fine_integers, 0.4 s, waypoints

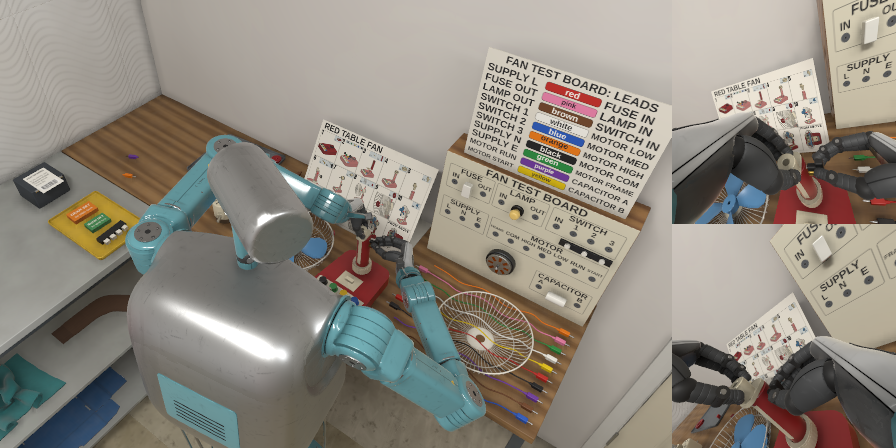R 501 -98 178, 20 96 -20, 97 -22 -6, 7, tips 17 34 124, 22 56 125, 4 55 125. L 494 -52 216, 11 -32 -94, -95 -32 -1, 19, tips 15 -29 124, 21 -63 125, 3 -64 126. Base. Camera -472 -423 1281, 64 30 -71, 44 -90 2
50146,-9801,17793,-15462,-11799,-12098,652,1655,3428,12393,2190,5619,12500,436,5541,12538,49424,-5181,21624,23666,-17039,4160,1929,1514,-2932,12418,2081,-6303,12529,327,-6419,12582,0,0,0

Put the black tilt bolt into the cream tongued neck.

50219,-9820,17649,-16553,-6849,-7080,0,1834,5036,11855,2016,4547,12092,465,4757,12156,49348,-5214,21632,23654,-17019,4149,430,1715,-4736,11914,2015,-5128,12134,392,-5531,12190,11,12,2
